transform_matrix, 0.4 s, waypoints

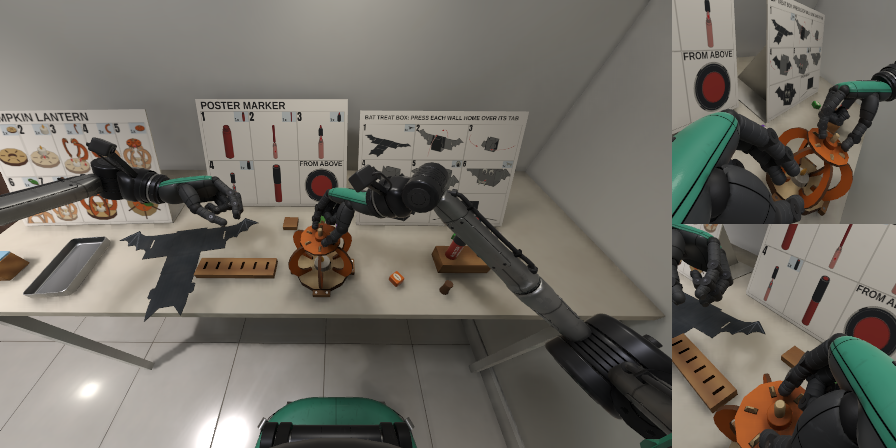R 440 31 138, -23 51 -83, 89 46 3, 20, tips 15 23 124, 15 71 125, 7 44 74, -10 41 66, -22 39 60. L 460 218 164, -58 -70 -41, -77 64 -2, 15, tips 15 -32 124, 24 -62 125, 7 -62 125, -10 -40 66, -22 -39 60. Base. Head 0 40. Camera 143 0 486, 68 0 -74, 0 -100 0
right matrix: -0.394 0.889 -0.232 0.440 0.727 0.456 0.513 0.031 0.562 0.033 -0.826 0.138; gripper: 0.020; thumb: 0.015 0.023 0.124; index: 0.015 0.071 0.125; middle: 0.007 0.044 0.074; ring: -0.010 0.041 0.066; little: -0.022 0.039 0.060
left matrix: -0.275 -0.769 -0.578 0.460 -0.308 0.639 -0.705 0.218 0.911 -0.016 -0.412 0.164; gripper: 0.015; thumb: 0.015 -0.032 0.124; index: 0.024 -0.062 0.125; middle: 0.007 -0.062 0.125; ring: -0.010 -0.040 0.066; little: -0.022 -0.039 0.060
base: 0.000 0.000 0.000
head: 0.000 0.693

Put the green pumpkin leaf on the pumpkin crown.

right matrix: -0.458 0.855 -0.245 0.443 0.717 0.517 0.468 0.030 0.526 0.039 -0.849 0.165; thumb: 0.015 0.022 0.124; little: -0.021 0.039 0.060
left matrix: -0.275 -0.769 -0.578 0.460 -0.308 0.640 -0.705 0.218 0.911 -0.016 -0.412 0.164; little: -0.021 -0.038 0.059
head: 0.002 0.692
